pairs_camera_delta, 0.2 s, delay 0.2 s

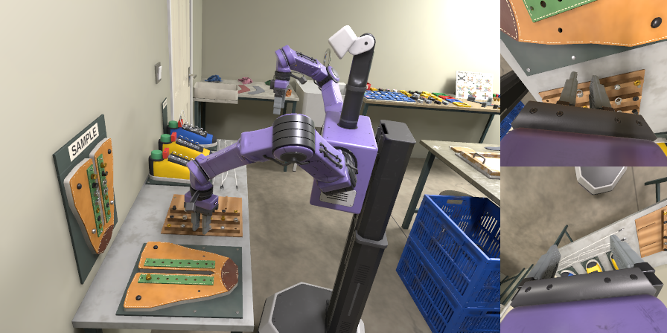R 123 -250 1376, -8 89 45, -25 42 -87, 94. L -157 195 1029, -8 89 45, -91 -24 32, 26. Base. Camera 707, 8 -89 -45

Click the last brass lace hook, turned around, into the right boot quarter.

R: position x=+0 y=+0 z=+0 | L: position x=+52 y=-34 z=+77 rotation rx=-4.0 ry=+45.9 rz=+23.1 | base forward=+0 left=+0 turn_left=+0.0
